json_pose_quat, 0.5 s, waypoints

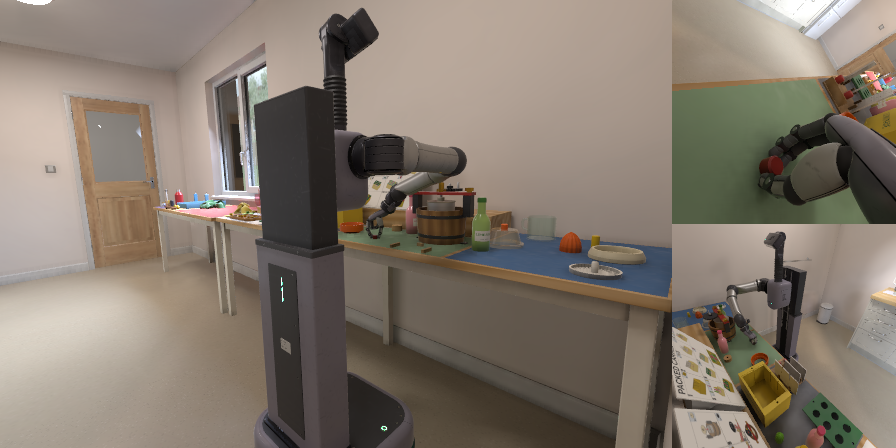R 392 146 753, 0 0 -100, -32 95 0, 15, tips 13 24 105, 20 52 105, 6 50 105, -9 34 56. Base. Camera -608 -688 998, 68 72 -15, 73 -69 -3
{"arm": {"position": [0.392, 0.146, 0.753], "rotation": [0.002, 0.161, -0.987, 0.001], "gripper": 0.015, "thumb": [0.013, 0.024, 0.105], "index": [0.020, 0.052, 0.105], "middle": [0.006, 0.050, 0.105], "ring": [-0.009, 0.034, 0.056]}, "base": [0.000, 0.000, 0.000]}

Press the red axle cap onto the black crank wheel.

{"arm": {"gripper": 0.000, "thumb": [0.014, 0.039, 0.100], "index": [0.019, 0.043, 0.103], "middle": [0.005, 0.045, 0.103], "ring": [-0.009, 0.034, 0.051]}}
